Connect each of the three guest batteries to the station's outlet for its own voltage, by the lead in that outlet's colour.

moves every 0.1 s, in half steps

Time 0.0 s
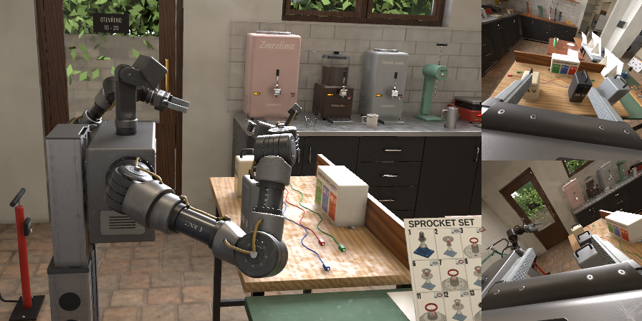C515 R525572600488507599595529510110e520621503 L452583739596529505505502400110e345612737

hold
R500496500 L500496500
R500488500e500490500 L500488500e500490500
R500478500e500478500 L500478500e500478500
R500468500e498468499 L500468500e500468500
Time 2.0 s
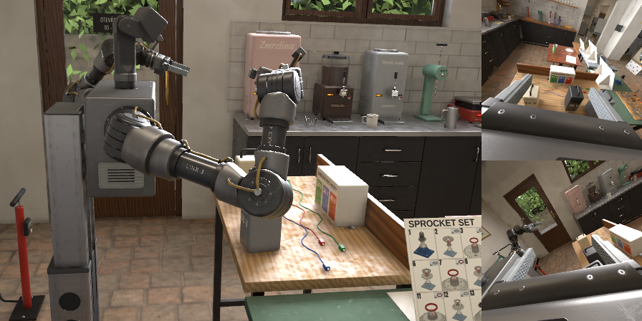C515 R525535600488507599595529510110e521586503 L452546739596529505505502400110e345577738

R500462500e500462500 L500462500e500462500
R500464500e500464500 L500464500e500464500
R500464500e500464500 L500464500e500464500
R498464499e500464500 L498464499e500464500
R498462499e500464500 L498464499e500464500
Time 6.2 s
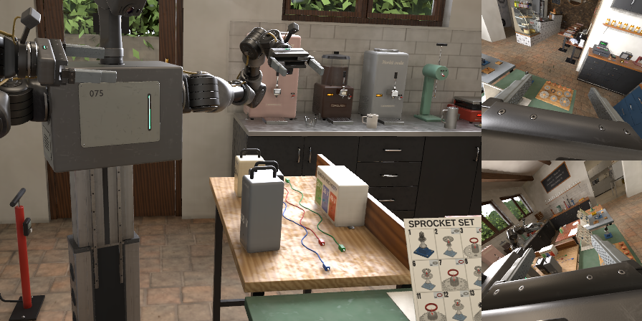C515 R438520494590507542539529413110e345570469 L548532607535529411407502464110e514560708

B500500425
B500500429
B500500432
B500500437
R502500501 B500500441
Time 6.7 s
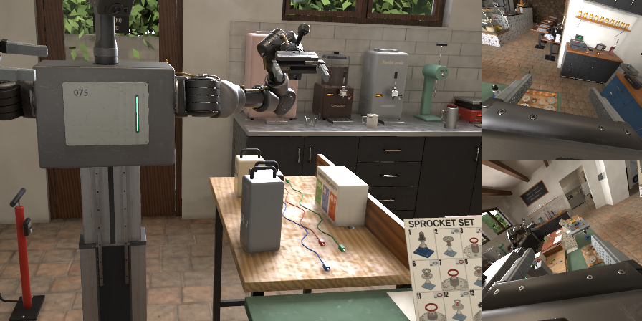C515 R408520491598507517515529405110e311570490 L544532571510529405401502490110e536560677

B500500445
L499500502 B500500451
L501500503 B500500455
B500500462
R502500501 B500500467
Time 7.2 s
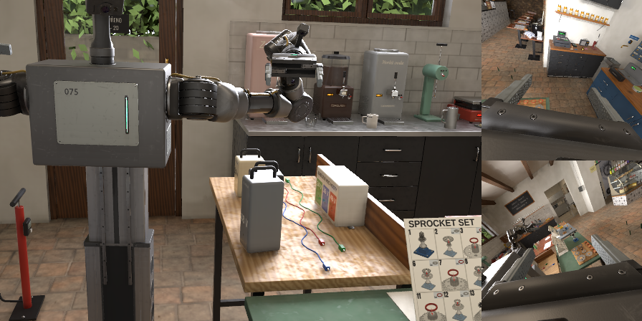C515 R387520493600507499497529404110e292570510 L535532547493529405400502508110e547560653

B500500473
L501500503 B500500479
B500500485
R502500501 L501500503 B500500491
B499500497
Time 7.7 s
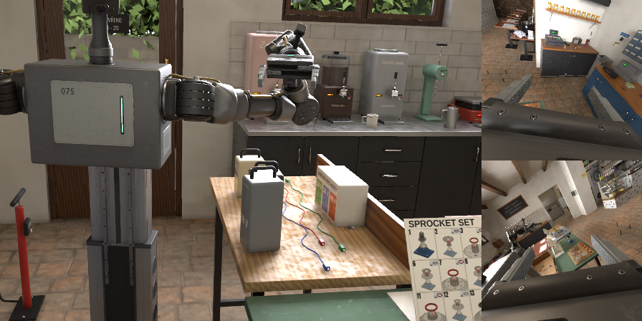C515 R379520495599507492490529405110e285570519 L530532538486529405401502515110e550560643

B492500500
B481500501
B469500500
B459500500
B449500500
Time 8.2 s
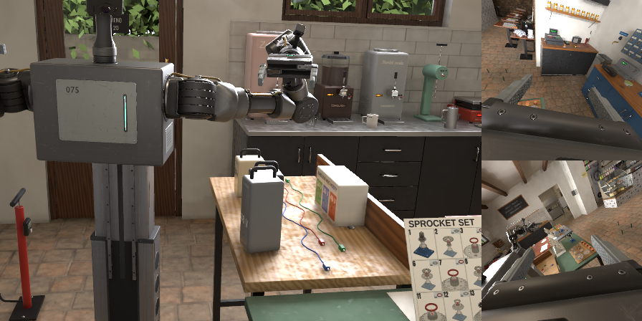C515 R379521506599507492490529405110e285570531 L531532549486529406401502515110e550560655

B442500500
B437500500
B435500500
B436500499
B438500499
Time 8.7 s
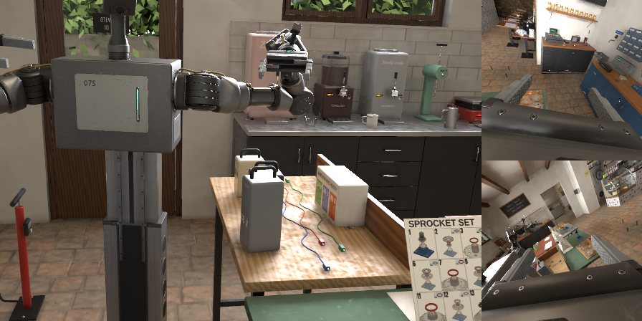C515 R380520541599507492490529405110e286570565 L532532585486529405401502515110e551560689

B442500500
B450500500
B458500500
B468500500
B479500500
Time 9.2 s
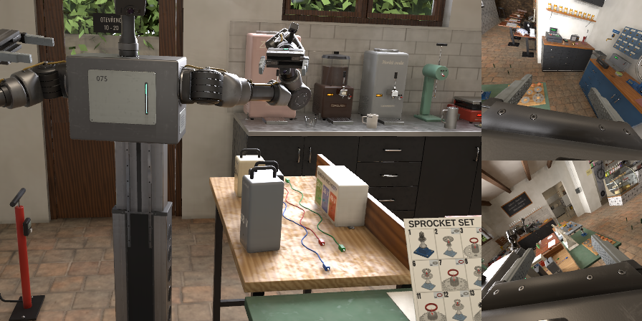C515 R381520567599507492490528405110e287570590 L533531611486529405401502515110e552560714

hold
B499500505
B501500514
B501500526
L502500505 B500500536
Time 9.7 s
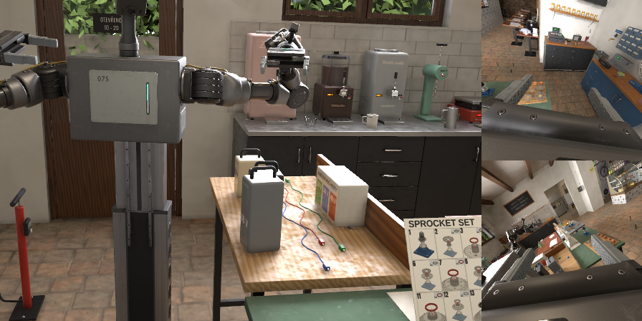C515 R385521566600507496494529405110e291570588 L535532615489529405401502512110e551560722

R506496508 B500500545
L503498510 B500500553
B500500560
B500500567
B500500573
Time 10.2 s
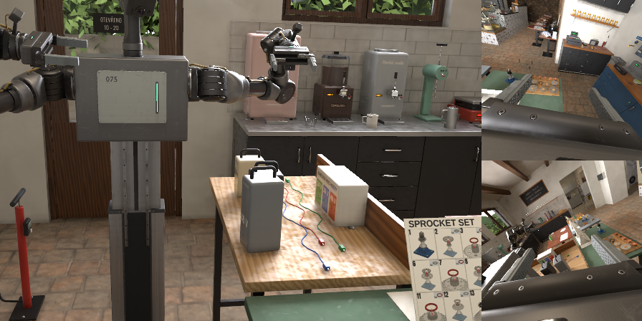C515 R410520564598507516514529405110e313570565 L546531644509529405400502491110e539560750

L501500503 B500500575
B500500578
B500500580
R502500501 B500500580
B500500578
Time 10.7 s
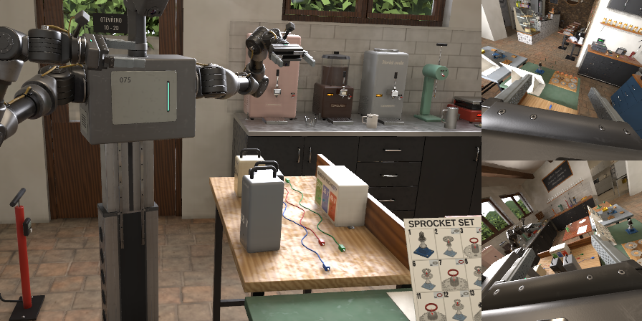C515 R444520569589507545541529413110e351570541 L551532685537529412407502462110e513561784

B500500576
B500500571
B500500566
R497500501 B500500558
L499500497 B500500551
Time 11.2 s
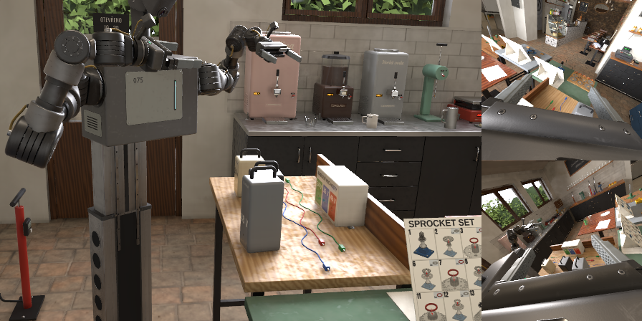C515 R472520581575507566562529427110e389570530 L545532721558529424420502440110e482561807

R497500497 B500500543
B500500534
B500500523
L501500498 B500500513
R496500499 L501500496
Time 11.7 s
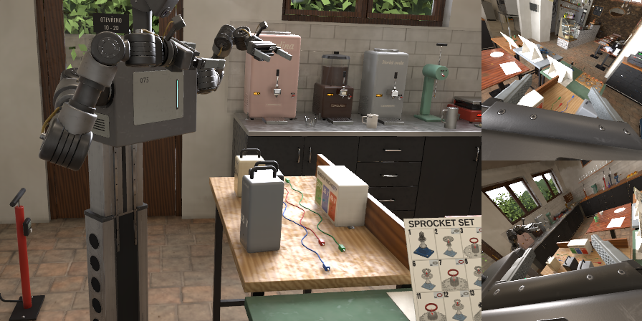C515 R482520588567507574570529434110e406570528 L539532735567529431428502431110e468561814

R497500497
R499500497
hold
L499500502
hold
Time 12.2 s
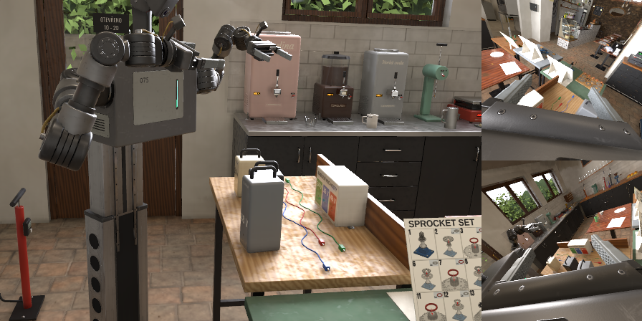C515 R482520588567507574570529434110e406570528 L539532735567529431428502431110e468560814

hold
hold
hold
L518522485506508506492
L539546471513514513481
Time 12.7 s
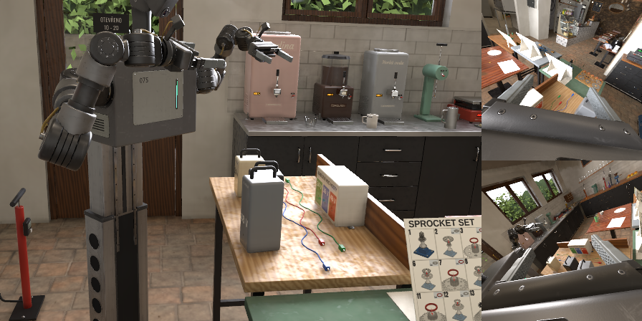C515 R481520588567507574570529434110e406570528 L541535733563533430425502434097e470560814

L555566457516518516500
L559578452518520515489
L555582449520520515500
L550582447519518513488
L544584445518516510500
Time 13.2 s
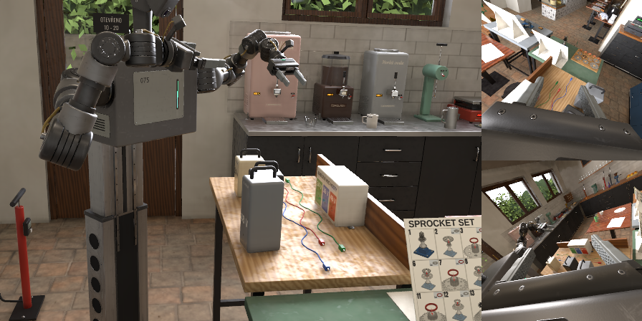C515 R482520588567507574570529434110e406570528 L556555720545552427414501448068e489553812

L542586445518516510489
L541588447516514510500
L540590446514512507489
L538590445513512506500
L535588446513510506489
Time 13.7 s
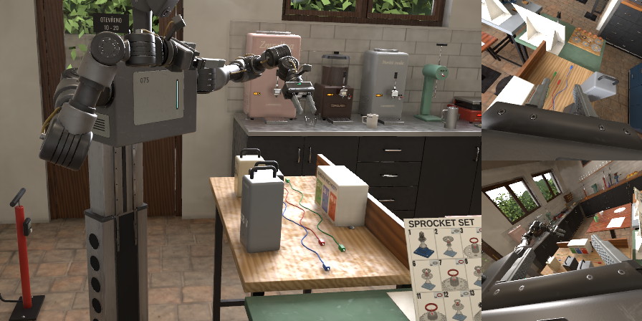C515 R482520588567507574570529434110e406570528 L566579705530565430408500460039e509549804

L533590448511508504500
L533590448509506503495
L534590450508506503500
L535592453508506503500
L534592455508504501500
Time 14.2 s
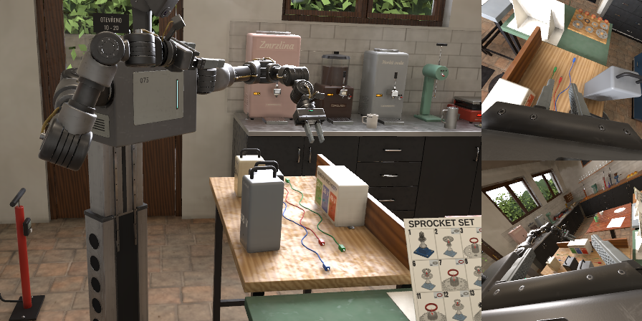C515 R482520588567507574570529434110e406570528 L575603692524571434406500466030e526550793

L534594455508502501500
L534594455506502502500
L534592455506502502500
L534592455506502500500e554526436
L533594454506502500500
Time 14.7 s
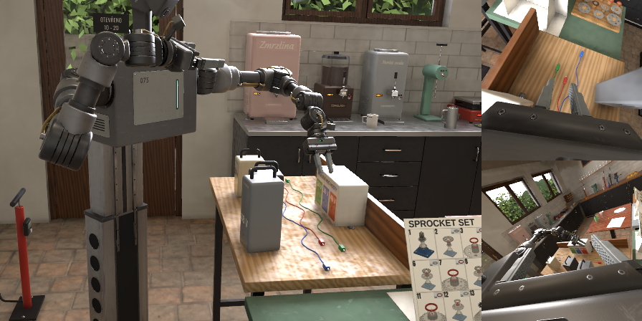C515 R482520588567507574570529434110e406570528 L584629680520576438405501469030e541557777

L533592452506504502500
L529594453506504502500
L528594450508504503500
L526592450508504503500
L524590447508506501500
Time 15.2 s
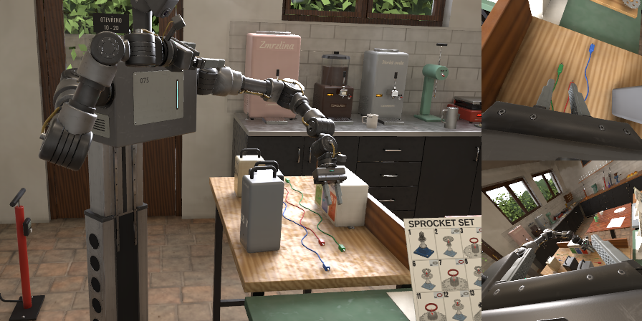C515 R482520588567507574570529434110e406570528 L591654667515580442403500474030e552567757

L523590446510506501500
L519576451510506501500
L515560463508504503500
L509534480504502501500
hold
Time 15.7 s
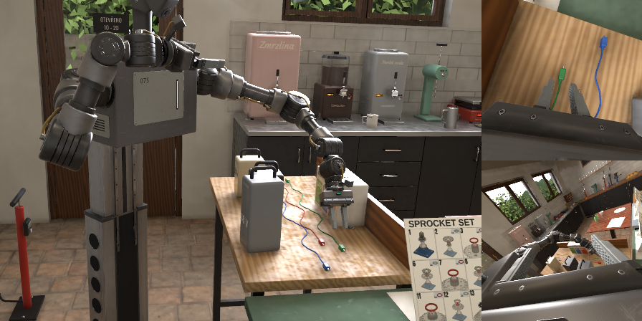C515 R482521588567507574570529434110e406570528 L595670657511584447402499478030e555577737

L499498502
hold
hold
hold
L504522482500504500500
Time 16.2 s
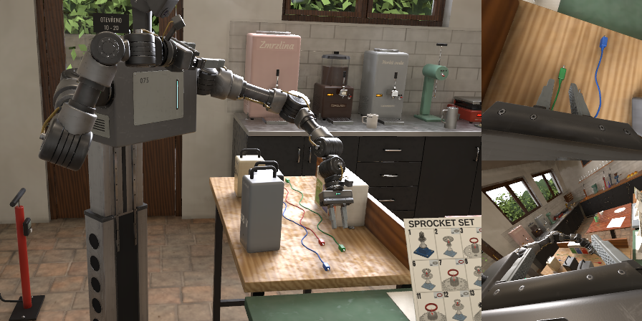C515 R482520588567507574570529434110e406570528 L595670657512584447402500478030e555577737

L505544466500506500500
L505554460500506500500
L506552464501504498500
L505542474
L501528484
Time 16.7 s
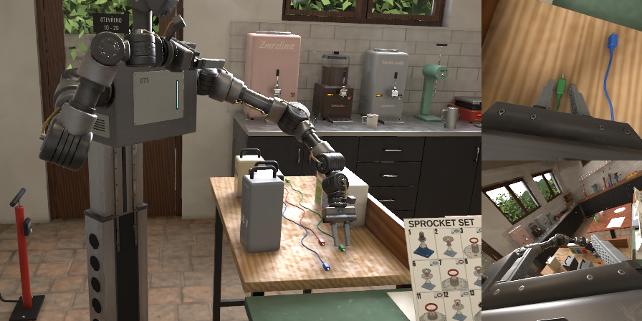C515 R482521588567507574570529434110e406570528 L596682648510584447402500482030e554586723

L500514494
L500504500
hold
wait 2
L500502500
L500504500
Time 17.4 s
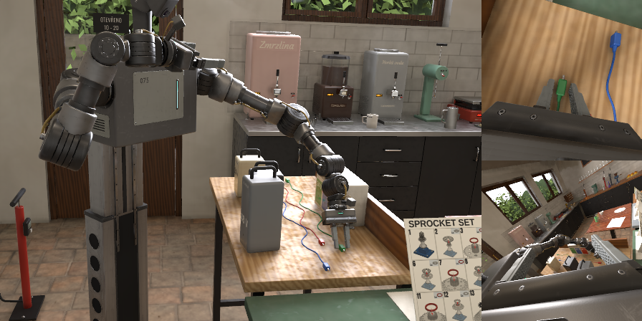C515 R482520588567507574570529434110e406570528 L597684648510584447402500482030e554588721

L498504499
L500504500
L500504500
L500504500
L500506500
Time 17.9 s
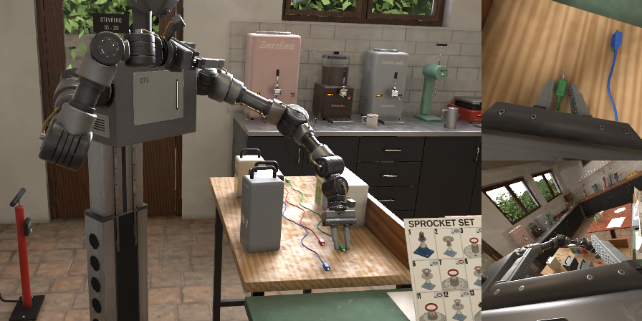C515 R482520588567507574570529434110e406570528 L596685648510584447402500482030e553588721

L499506502500500500470
hold
L499504502
L504504501500500500500
hold
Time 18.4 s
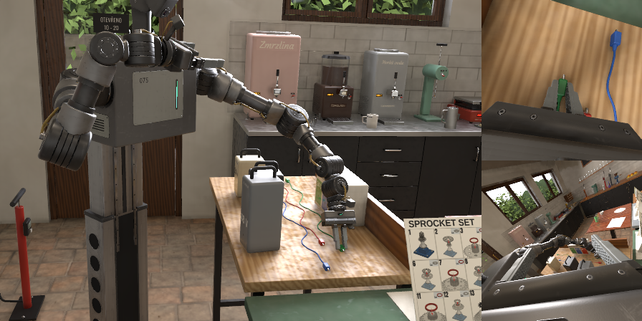C515 R481520588567507574570529434110e406570528 L596685648509584446402500483015e553588721

hold
hold
L501476504500496500500
L501452511500492500500
L495436521500480500500
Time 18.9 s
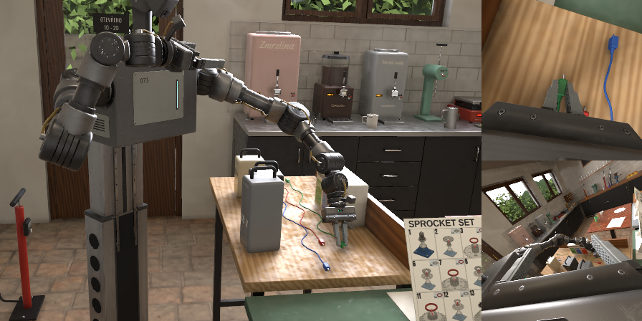C515 R482521588567507574570529434110e406570528 L597680649511584447402500480015e554585725

L486438533499470502500
L483446543499466502500
L484456547499464502500
L483466551500464500500
L482472559500464500500
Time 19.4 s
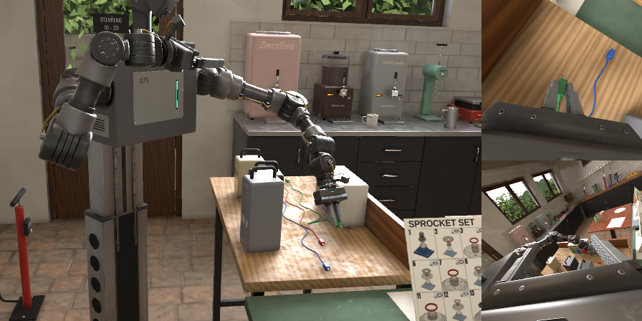C515 R482520588567507574570529434110e406570528 L593667660527584452413500451015e554578744

L480476571501464498500
L477478585499464497500
L478484596499466497500
L477490604498464499500
L478496602500464500500
